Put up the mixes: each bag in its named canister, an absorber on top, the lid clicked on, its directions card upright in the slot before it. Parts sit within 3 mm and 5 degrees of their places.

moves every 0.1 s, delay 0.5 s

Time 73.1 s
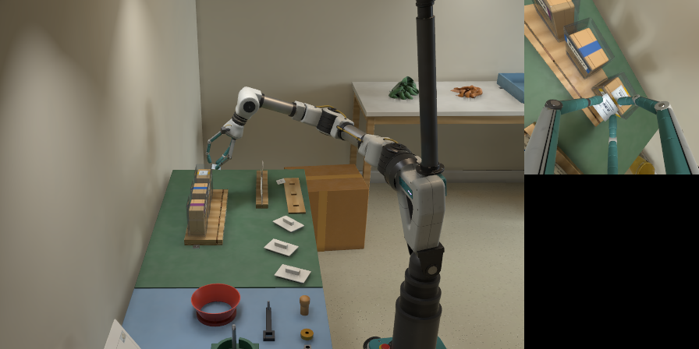C525 R447739792451587501459476588033t500475699i517510698m480514699e564701813

R492505480
R498503490
R500500496
R501499498500499500500
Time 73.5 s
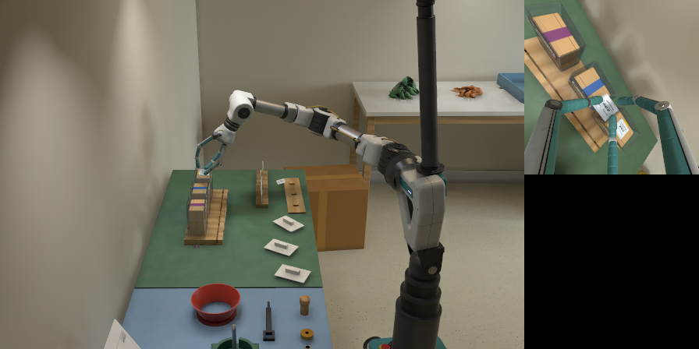C525 R438737773446584500459473587033t500475699i517510698m480514699e555700806

hold
hold
hold
R502504500500501497500
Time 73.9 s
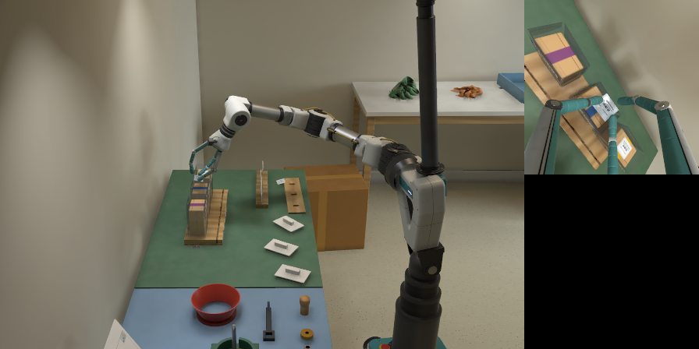C525 R435738766444583500459472587033t500475699i517510698m480514699e553701804

R502509501500502495500
R502513501500503494500
R501514501501502495500
R502514501
